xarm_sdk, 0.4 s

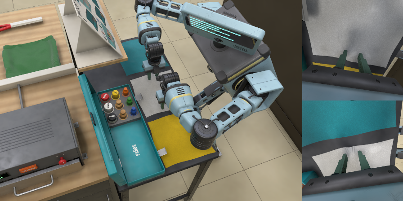R 402 -139 13, 0 0 -100, -100 1 0, 33. L 404 59 13, 0 0 -100, -100 2 0, 33. Base. Camera 819 783 1278, -23 -51 -83, -94 35 5
right.set_servo_cartesian([401.6, -139.3, 13.2, 179.9, -0.1, -90.5])
right.set_gripper_position(254)
left.set_servo_cartesian([403.8, 59.5, 13.2, -179.9, 0.2, -91.4])
left.set_gripper_position(258)
base.move(0.0, 0.0, 0.0)

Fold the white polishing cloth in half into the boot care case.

right.set_servo_cartesian([401.9, -139.8, 11.2, 179.9, -0.1, -90.4])
right.set_gripper_position(186)
left.set_servo_cartesian([404.2, 59.8, 11.2, -179.9, 0.2, -91.4])
left.set_gripper_position(189)
base.move(0.0, -0.1, 0.0)
